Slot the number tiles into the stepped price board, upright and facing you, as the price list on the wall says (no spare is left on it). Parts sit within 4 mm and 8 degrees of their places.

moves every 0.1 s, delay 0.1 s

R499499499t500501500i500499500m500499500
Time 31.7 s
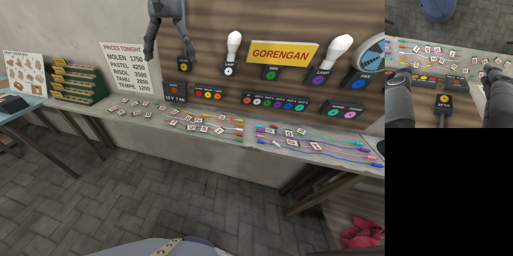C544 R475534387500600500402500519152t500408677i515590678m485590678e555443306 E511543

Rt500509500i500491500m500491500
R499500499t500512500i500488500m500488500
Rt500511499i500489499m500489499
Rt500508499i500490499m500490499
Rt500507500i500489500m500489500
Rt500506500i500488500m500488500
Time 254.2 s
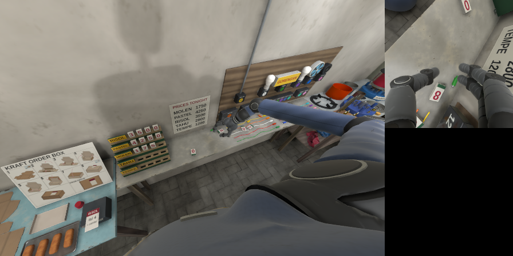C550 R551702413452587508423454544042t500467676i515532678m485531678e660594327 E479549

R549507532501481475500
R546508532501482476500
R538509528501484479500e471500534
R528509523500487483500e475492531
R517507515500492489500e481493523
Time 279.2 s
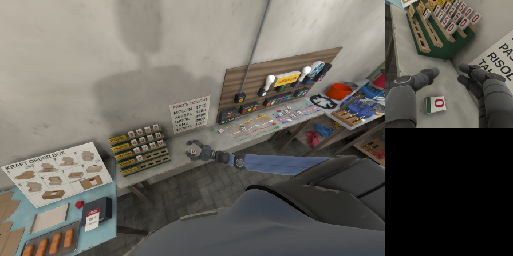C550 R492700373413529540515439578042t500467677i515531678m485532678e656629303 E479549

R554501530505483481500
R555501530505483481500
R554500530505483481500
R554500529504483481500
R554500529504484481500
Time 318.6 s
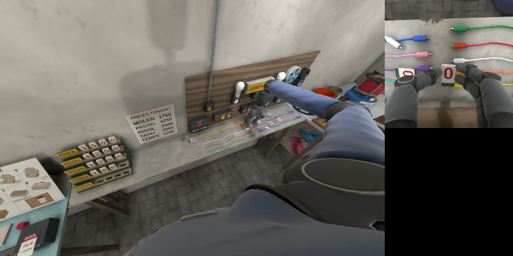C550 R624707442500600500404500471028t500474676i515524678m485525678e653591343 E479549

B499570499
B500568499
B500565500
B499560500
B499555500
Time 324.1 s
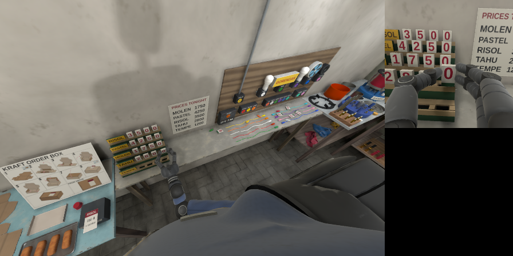C550 R448690359461495592592503539028t500474676i515524678m485525678e590686275 E479549

R494501505
R498501504
R499500501500500500500
hold
hold
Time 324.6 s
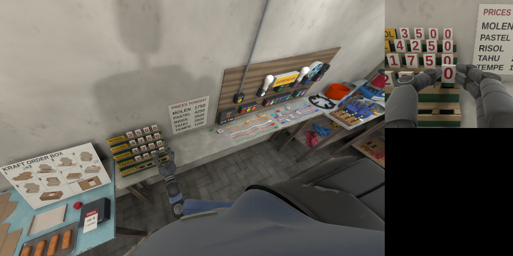C550 R446691361462495593592505538028t500474676i515524678m485525678e584688274 E479549

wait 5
R499499499
hold
hold
hold
R499500500
R498501501
R498500502
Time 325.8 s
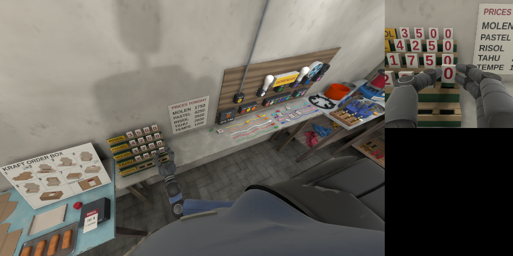C550 R446692362462495593592505538028t500474676i515524678m485525678e584688274 E479549

R498500502499500501500
R498501502
R498502501
R499503500
R499503499
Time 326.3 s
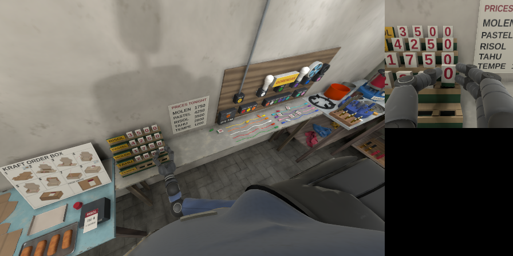C550 R445693363463495593592506538028t500474676i515524678m485525678e583688275 E479549

R499502499
R499501499
R499501499
R499502499
R499503499
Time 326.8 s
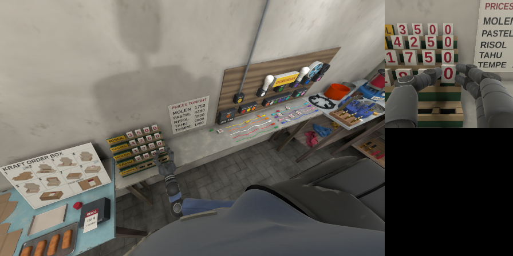C550 R445694363462495593592506538028t500474676i515524678m485525678e583688274 E479549

R500503499e499500503
R500504499e499500503
R499504499t500512497i500490497m500490497e499500501
R499502499t500504499i500496499m500496499e499500500
Rt500499500i500501500m500501500e500500501
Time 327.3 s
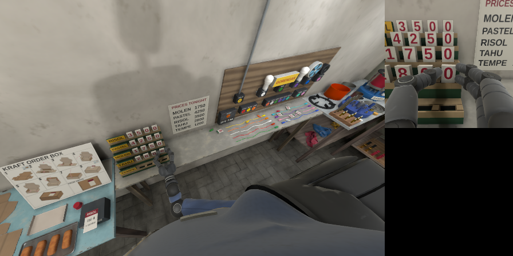C550 R445697363463495593592506538028t500473676i515524678m485525678e583688275 E479549

R500500499t500498500i500502500m500502500
Rt500498500i500503500m500503500
hold
hold
Rm500502500
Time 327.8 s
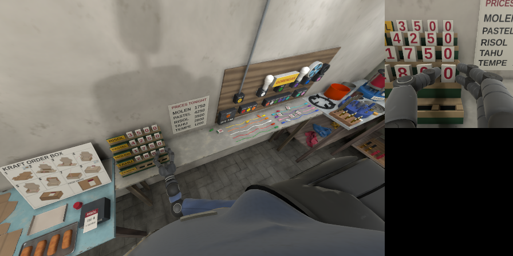C550 R445697363462495593592506538034t500471677i515527678m485527678e583688275 E479549

Rt500500499
Rm500502500
hold
Rm500502501
Rm500502501
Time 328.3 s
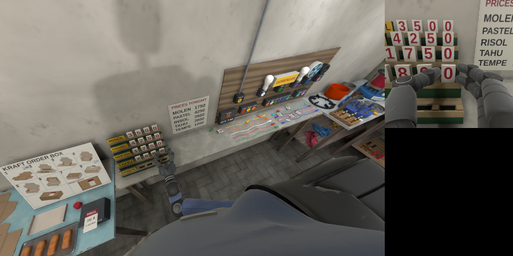C550 R445697363462495593592506538035t500471676i515528678m485528678e583688275 E479549

hold
R500499497
R502499494
R506499490m500501500
R512499489499499499500t500497501i500504500m500504500
R523499492497497498500m500505500
R535500498495495497500m500503500
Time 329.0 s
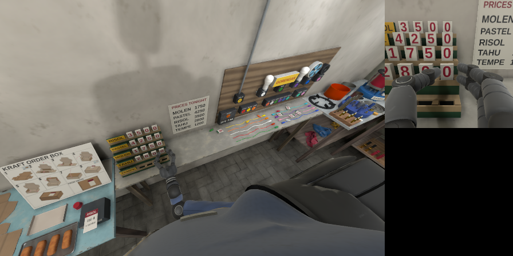C550 R448697360462496592592505538036t500470676i515528678m485530678e586688273 E479549

R547503508493492495500t500498500m500501500e567474500
R555505518492490494500m500499500e576468486
R558505523491490494500e575464477
R557504525490490493500e568462477
R557504527490490492500e560461481
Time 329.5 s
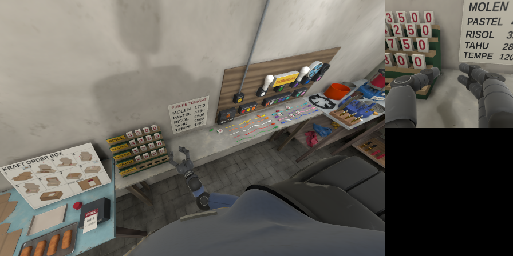C550 R471699366450512586587503550042t500467677i515531678m485532678e618674268 E479549

R557504528490491492500e553462484
R554503527490492493500e543466487
R551502525491493493500e537469494
R550502524491494492500e540461515
R550502525491495492500e545449535
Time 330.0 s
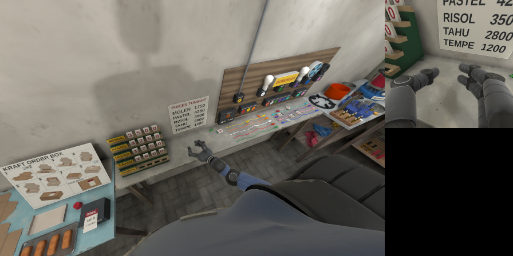C550 R500702381441534573578502562042t500467676i515531678m485532678e643657261 E479549

R552502527491495491500
R553502527490495491500
R554500527490495490500
R555499528490495490500e530436544
R556498528489496490500e524437542
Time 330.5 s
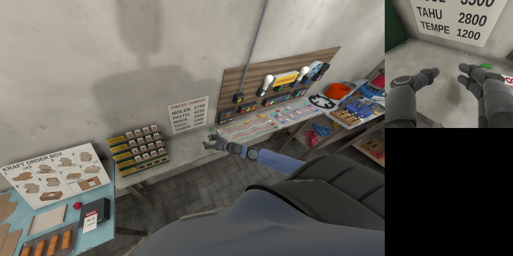C550 R528705394442555560573501569042t500467676i515531678m485532678e664628280 E479549

R556499528489496489500e517443538
R555498527489496489500e511451534
R555497526489497489500e506460530
R555497525488498489500e502469526
R555497525488498489500e498479524
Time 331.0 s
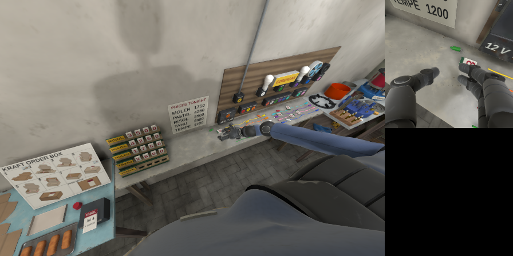C550 R558705409450575544568502573042t500467676i515532678m485532678e672599299 E479549

R556498525488499489500
R556499523489501489500
R555499522489502489500
R553499521489503489500
R552500520489504489500
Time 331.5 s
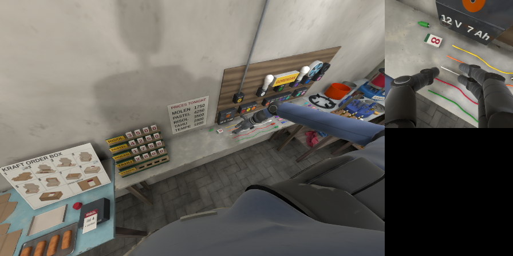C550 R589705422466590527569504572042t500467676i515532678m485532678e670592310 E479549

R552501519489505489500
R552502518489506489500
R551504518490506488500
R549505517491507488500
R545506515491507489500
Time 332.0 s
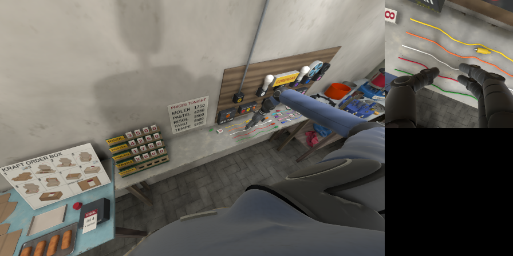C550 R620705433485598511577504564042t500467676i515532678m485532678e662598321 E479549

R540506513492506491500
R528505509495504493500e479505527
R516504505497502495500e486498520
R506501502e492497512
R500499500500500498500
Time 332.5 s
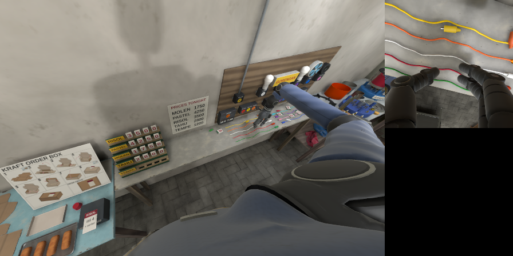C550 R639709438498600500583502556042t500467676i515532678m485532678e653600333 E479549

R498499499
hold
hold
hold
hold
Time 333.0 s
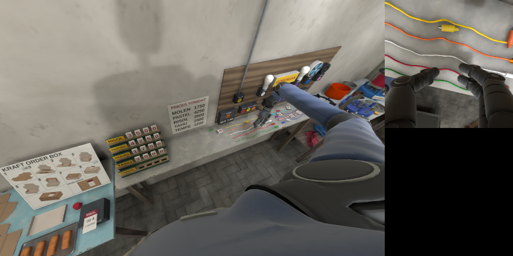C550 R640709439500600500583500555042t500467676i515532678m485532678e652599334 E479549

B500497500
B500494500
B500491500
B500489500
B500486500
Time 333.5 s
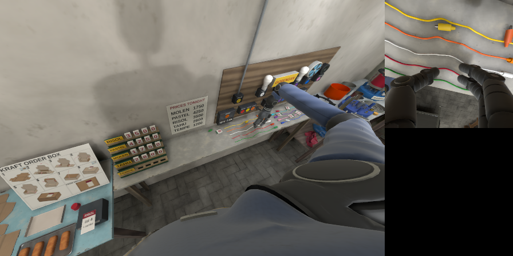C550 R640709439500600500583500556042t500467676i515532678m485532678e652599334 E479549

B500482500
B501479500
B501477500
B500475500
B500472500
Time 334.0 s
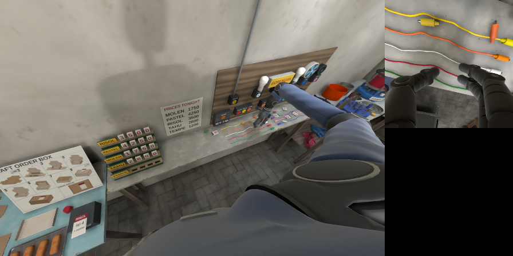C550 R640709439500600500583500556042t500467676i515532678m485532678e651599334 E479549

B501470500
B501468500
B500466499
B500464499
B501462500
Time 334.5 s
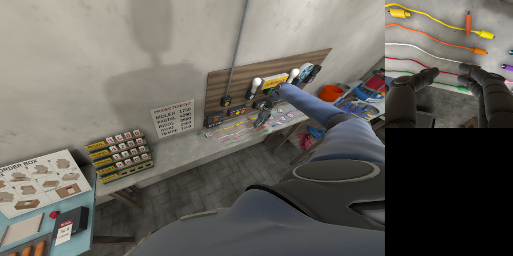C550 R640709439500600500583500556042t500467676i515532678m485532678e651599333 E479549

B501461500
B501459500
B500458500
B500458500
B501458500
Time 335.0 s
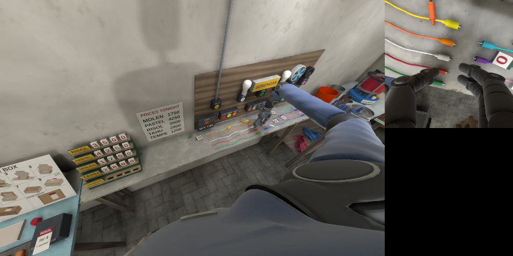C550 R640709439500600500583500556042t500467676i515532678m485532678e650599333 E479549

B501457500
B501456500
B500456500
B500457499
B501458499
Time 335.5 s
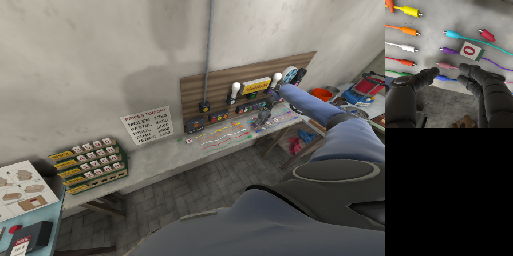C550 R640709439500600500583500556042t500467676i515532678m485532678e650599333 E479549

B501458500
B501459500
B500460500
B500461500
B501463500
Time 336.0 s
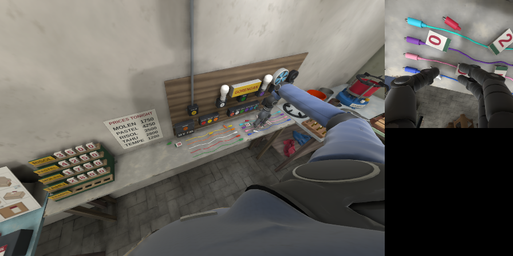C550 R640709439500600500583500556042t500467676i515532678m485532678e650599333 E479549

B501465500
B500466500
B500468500
B501471499
B501473499
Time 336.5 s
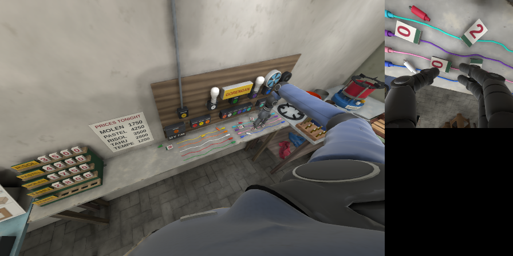C550 R639709439500600500583500556042t500467676i515532678m485532678e651599333 E479549

B500475500
B500478500
B500481500
B501483500
B501486500
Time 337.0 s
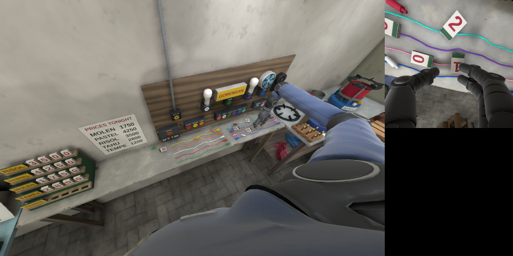C550 R639709439500600500583500556042t500467676i515532678m485532678e651599333 E479549

B500489500
B500492500
B500495500
hold
hold
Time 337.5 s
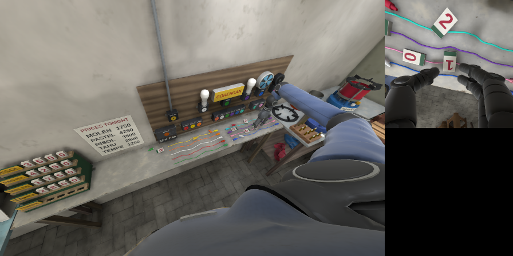C550 R639709439500600500583500556042t500467676i515532678m485532678e652599334 E479549

R499499499
R499504502
R499510505500501500500
R498513504
R499513500m500499500
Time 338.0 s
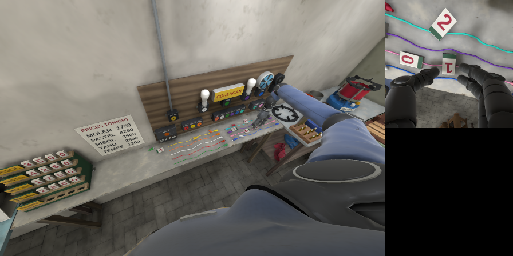C550 R639712441500600499584501555042t500467676i515532678m485532678e650601336 E479549

R500509498t500504499i500497499m500496499
R499505498t500502500i500498500m500498500
Rt500505499i500496499m500496499
R499500498t500499500i500501500m500500501
Rt500504499i500497499m500496499
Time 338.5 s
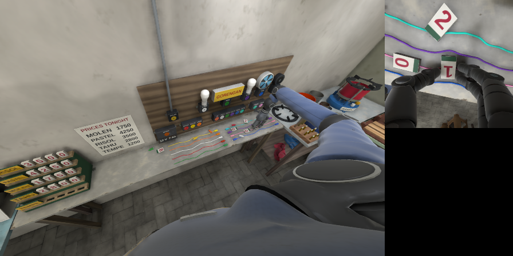C550 R639716441500600500584500555036t500470676i515529678m485529678e649603336 E479549

Rt500508498i500494499m500493499
Rt500514496i500489497m500489497
Rt500513496m500489497
Ri500490497m500489497
Rt500512497i500490498
hold
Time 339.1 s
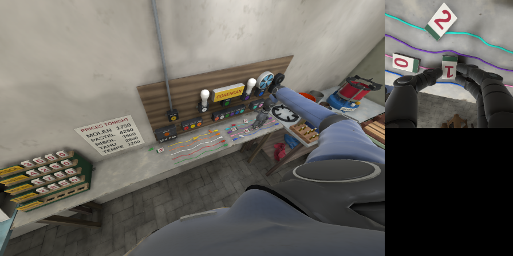C550 R639716441500600500584500555028t500475675i515525677m485526677e649604336 E479549

hold
Rt500512496
R499498499
R499495499
R499490498
R499483498
R500480499e501490504
R500482499e501488506
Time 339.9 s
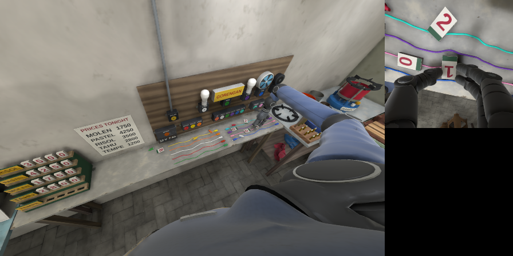C550 R639712440500600500584500555028t500475675i515525677m485525677e650602336 E479549

R500486499e499492507
R499492499e497498505
hold
hold
hold
hold
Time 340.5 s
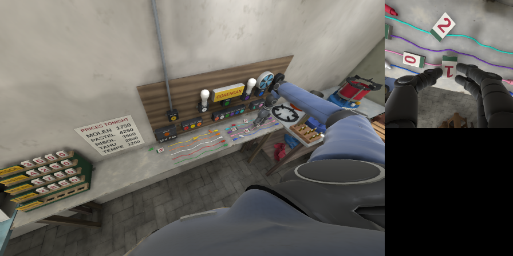C550 R639708441500600500584500555028t500475675i515525677m485525677e651597336 E479549

hold
R500497498
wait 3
B500501500
B500507500
R499497498 B500515500
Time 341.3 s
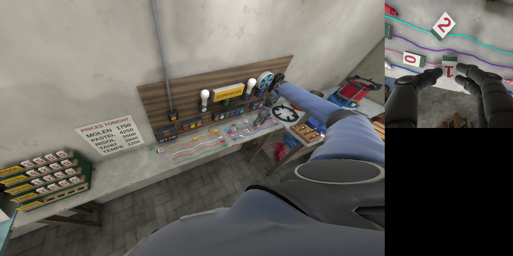C550 R639708440500600500584500555028t500475675i515525677m485525677e652597336 E479549

B500523500
B499531500
B499538500
B499545500
B499551500
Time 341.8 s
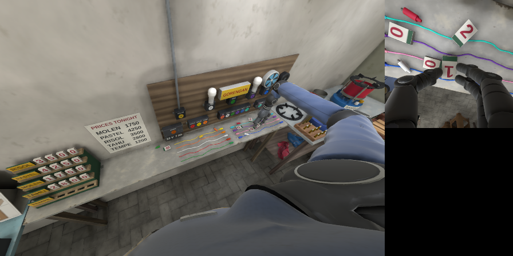C550 R639708440500600500584500555028t500475675i515525677m485525677e654597336 E479549

B499557500
B499561500
B499566500
B499569500
B499571500
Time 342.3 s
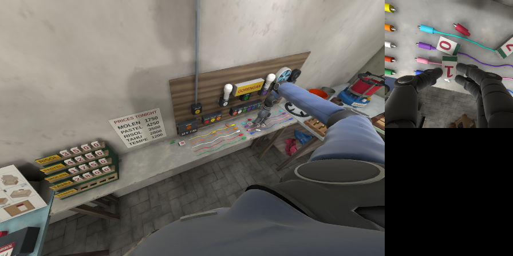C550 R639708440500600500584500555028t500475675i515525677m485525677e655597337 E479549

B499572500
B499573500
B499572500
B499571500
B499568500
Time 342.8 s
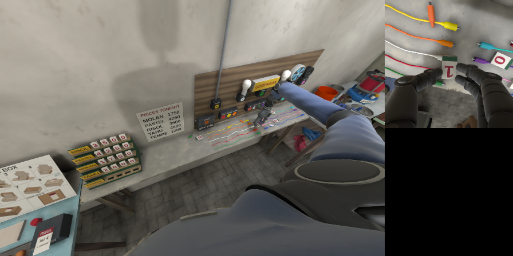C550 R639708440500600500584500555028t500475675i515525677m485525677e656597337 E479549

B499565500
B499561500
B499556500
B499551500
B499544500
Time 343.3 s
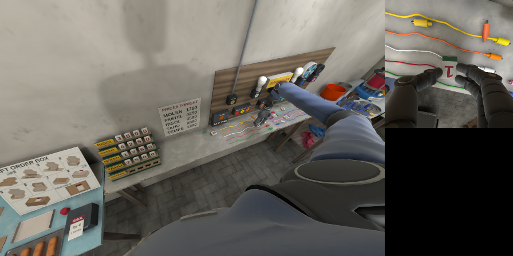C550 R640708441500600500584500555028t500475675i515525677m485525677e655597337 E479549

B500537500
B500530500
B500523500
B500514500
B500506500
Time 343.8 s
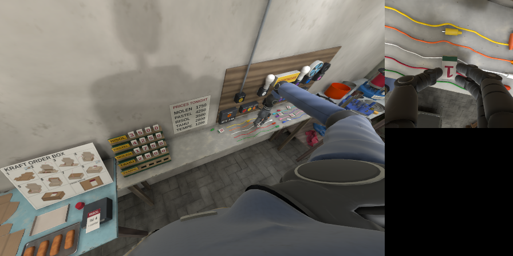C550 R640708441500600500584500555028t500475675i515525677m485525677e653597337 E479549

hold
hold
hold
hold
R492495495502497499500
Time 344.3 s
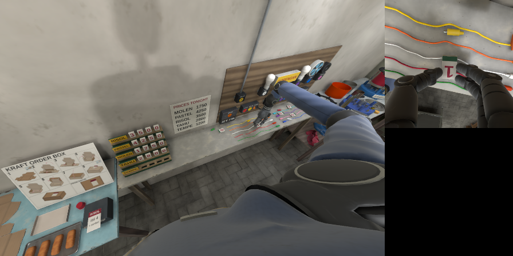C550 R639708440500600500584500555028t500475675i515525677m485525677e651597336 E479549

R484495492504493499500
R473493487507488499500
R461491482510482498500
R450488477513477497500
R443488474515475497500
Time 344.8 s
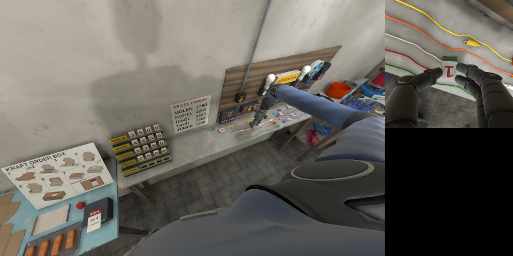C550 R626705435502599512570490571028t500475675i515525677m485525677e659593328 E479549

R440489472515474497500
R439490472515473497500
R439492472516473498500
R440494472516474498500i500490497m500491498
R440495471516475498500
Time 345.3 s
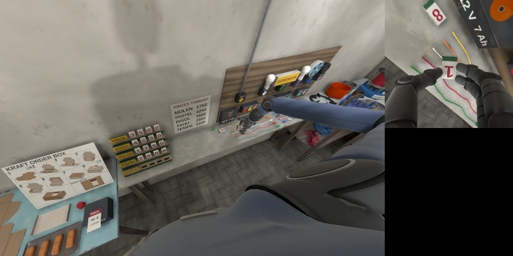C550 R595701422497592539528463589028t500475675i515525677m485525677e669581318 E479549

R441496471516475498500
R441497470516476497500
R441498470516477497500e501507495
R441499470516478496500
R442498470516479496500
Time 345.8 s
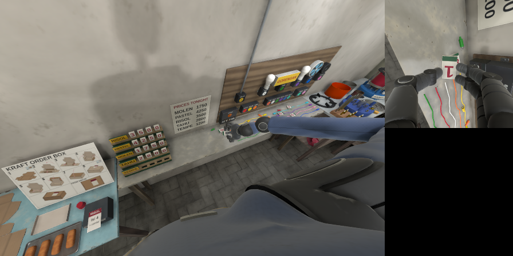C550 R563699407481579558487439578028t500475675i515525677m485526677e671581314 E479549

R442498469516480496500
R442498470516481496500
R443498471516482495500
R444499470517484494500
R446500470517485494500e479555490
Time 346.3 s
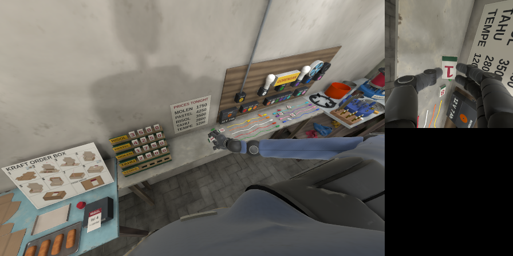C550 R532698392465564568458424550028t500475675i515525677m485526677e667600310 E479549

R447501470517487494500e475557489
R446501470518488493500e470562484
R445501469518489492500e465567478
R446500469518491492500e461567474
R446500470517492492500e457564472
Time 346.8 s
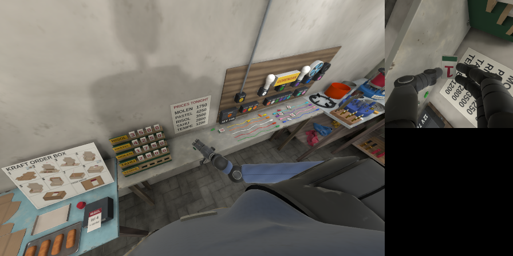C550 R504699376456548576440421514028t500475675i515525677m485526677e653633303 E479549

R447500470517494491500e453560471
R448500472518495491500e449556471
R448499472518496490500e448551472
R449500472517498489500e445547472
R448499473517499489500
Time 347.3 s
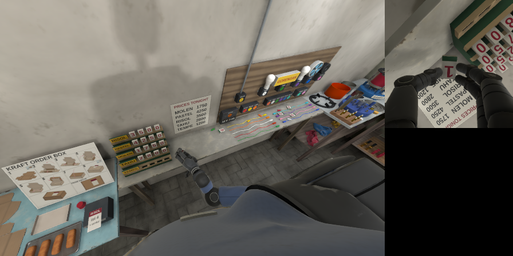C550 R477698361454530583428433484028t500475675i515525677m485526677e627664288 E479549

R447500473517499489500
R445500471518500489500
R443500471519501488500e435530476
R441501470519501487500e433526480
R441501471518502487500e433521482
